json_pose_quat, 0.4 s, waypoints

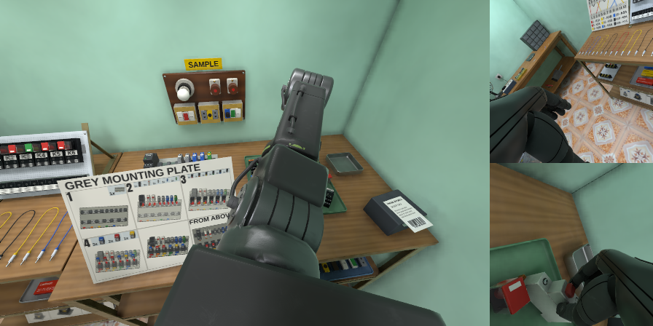R -40 -760 864, -24 27 -93, -75 -66 0, 5, tips 13 26 104, 14 51 105, 5 37 58, -8 34 52, -17 33 47. L 507 256 1162, 0 0 -100, -100 0 0, 81, tips 13 10 103, 18 -89 104, 3 -90 105, -11 -90 102, -24 -88 86. Base. Head -75 43. Camera 73 -82 1406, 19 -71 -68, -97 -26 0
{"right": {"position": [-0.040, -0.760, 0.864], "rotation": [0.074, -0.896, 0.405, 0.166], "gripper": 0.005, "thumb": [0.013, 0.026, 0.104], "index": [0.014, 0.051, 0.105], "middle": [0.005, 0.037, 0.058], "ring": [-0.008, 0.034, 0.052], "little": [-0.017, 0.033, 0.047]}, "left": {"position": [0.507, 0.256, 1.162], "rotation": [0.000, 0.707, -0.707, -0.001], "gripper": 0.081, "thumb": [0.013, 0.010, 0.103], "index": [0.018, -0.089, 0.104], "middle": [0.003, -0.090, 0.105], "ring": [-0.011, -0.090, 0.102], "little": [-0.024, -0.088, 0.086]}, "base": [0.000, 0.000, 0.000], "head": [-1.309, 0.751]}

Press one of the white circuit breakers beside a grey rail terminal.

{"right": {"position": [-0.036, -0.759, 0.924], "rotation": [0.066, -0.902, 0.393, 0.167], "gripper": 0.000, "thumb": [0.016, 0.052, 0.093], "index": [0.018, 0.025, 0.093], "middle": [0.005, 0.037, 0.055], "ring": [-0.008, 0.034, 0.050], "little": [-0.017, 0.033, 0.045]}, "left": {"position": [0.506, 0.256, 1.162], "rotation": [0.000, 0.707, -0.707, 0.000]}}
